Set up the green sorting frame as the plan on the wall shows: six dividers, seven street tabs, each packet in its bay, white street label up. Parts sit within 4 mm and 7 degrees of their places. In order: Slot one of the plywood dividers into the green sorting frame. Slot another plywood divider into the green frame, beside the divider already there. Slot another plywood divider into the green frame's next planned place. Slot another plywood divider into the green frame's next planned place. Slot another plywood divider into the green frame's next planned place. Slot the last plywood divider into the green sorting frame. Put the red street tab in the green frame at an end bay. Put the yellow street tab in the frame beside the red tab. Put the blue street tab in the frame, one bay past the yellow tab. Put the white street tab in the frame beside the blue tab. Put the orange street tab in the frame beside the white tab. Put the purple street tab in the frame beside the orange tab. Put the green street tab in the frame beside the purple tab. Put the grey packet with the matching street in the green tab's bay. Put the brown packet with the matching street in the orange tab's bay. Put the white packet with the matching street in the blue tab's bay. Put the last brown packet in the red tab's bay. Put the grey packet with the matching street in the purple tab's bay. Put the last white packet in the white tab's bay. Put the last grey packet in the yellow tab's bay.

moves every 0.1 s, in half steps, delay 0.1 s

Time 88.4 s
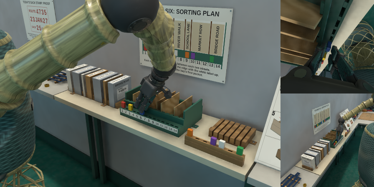C524 R497622501461586531437499422018e494508385

R504464498
R508460494
R525470477
R545484457
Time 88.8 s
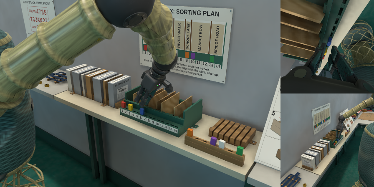C524 R500614499461587531437500422018e491505381

R563494439
R575500430
R580502426
R581500423
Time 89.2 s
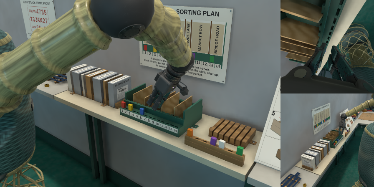C524 R515614484461586532437500422018e491510370

R582500425
R582500425
R582500425
R580500426
